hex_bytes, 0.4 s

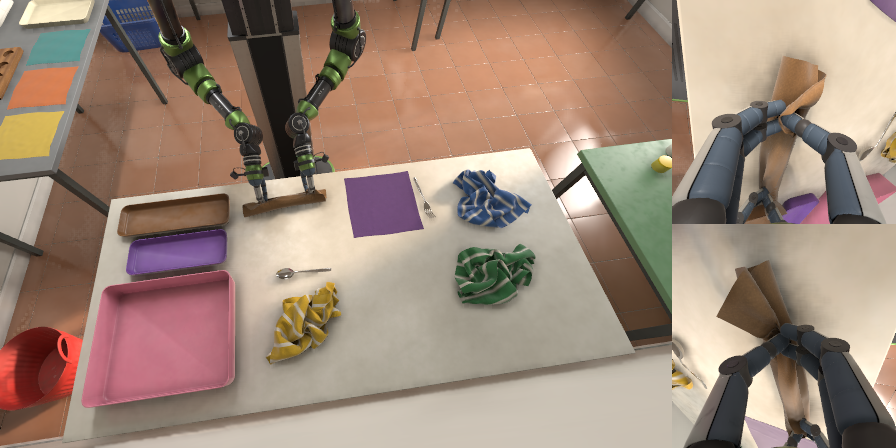R -289 1016 607, 4 95 -32, -12 32 94, 0, tips 0 -3 145, 12 5 147, -12 2 145. L -112 1015 647, 4 95 -32, 33 -32 -89, 0, tips 0 6 142, 12 -7 145, -12 -7 145. Base. Camera 1057, -1 90 44, 100 1 0

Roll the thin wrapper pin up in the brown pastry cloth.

81D8827FF800800800FFF80080080080080080080080080081E7808018047FC874FFF800800800800800800800800800800800800
